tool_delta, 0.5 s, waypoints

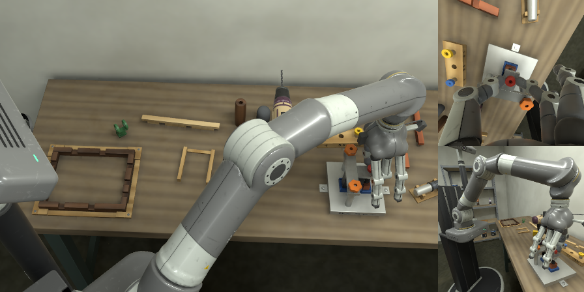R 383 1165 747, 1 100 -3, 21 -3 -98, 20, tips 0 -24 175, 30 93 177, 0 19 177, -30 98 175. Base. Camera 1282, -1 82 57, 100 1 0

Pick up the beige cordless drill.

R500500500500500500545t500473501i500480505m500520502r500483506 B500500499
